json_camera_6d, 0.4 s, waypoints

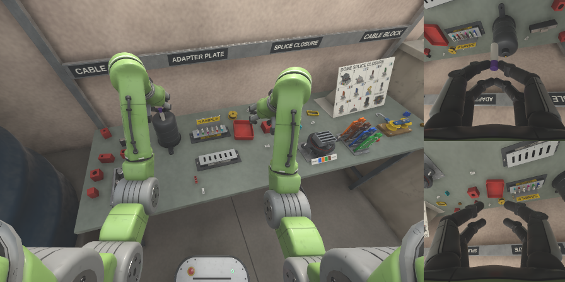R 189 -90 667, 0 14 99, -100 0 0, 34, tips 18 -25 146, 18 25 147, -18 25 147, -18 -24 147. L -194 -134 666, 0 8 100, -100 0 0, 8, tips 18 11 145, 18 -13 146, -18 -5 145, -18 5 145. Base. Head 0 52. Camera 1605, 0 -61 -79
{"right": {"position": [0.189, -0.090, 0.667], "rotation": [0.002, 0.991, -0.136, -1.000, 0.002, 0.000], "gripper": 0.034, "thumb": [0.018, -0.025, 0.146], "index": [0.018, 0.025, 0.147], "middle": [-0.018, 0.025, 0.147], "ring": [-0.018, -0.024, 0.147]}, "left": {"position": [-0.194, -0.134, 0.666], "rotation": [0.005, 0.996, -0.084, -1.000, 0.005, 0.002], "gripper": 0.008, "thumb": [0.018, 0.011, 0.145], "index": [0.018, -0.013, 0.146], "middle": [-0.018, -0.005, 0.145], "ring": [-0.018, 0.005, 0.145]}, "base": [0.000, 0.000, 0.000], "head": [0.000, 0.909]}

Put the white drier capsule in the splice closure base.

{"right": {"position": [0.190, -0.089, 0.667], "rotation": [0.001, 0.991, -0.136, -1.000, 0.000, -0.003], "gripper": 0.035, "thumb": [0.018, -0.025, 0.147], "index": [0.018, 0.025, 0.147], "middle": [-0.018, 0.025, 0.147], "ring": [-0.018, -0.025, 0.147]}, "left": {"position": [-0.193, -0.134, 0.665], "rotation": [0.003, 0.996, -0.084, -1.000, 0.003, 0.000], "gripper": 0.000, "thumb": [0.018, -0.012, 0.133], "index": [0.018, 0.021, 0.126], "middle": [-0.018, 0.026, 0.124], "ring": [-0.018, -0.026, 0.123]}, "base": [-0.001, -0.067, 0.020], "head": [0.000, 0.909]}
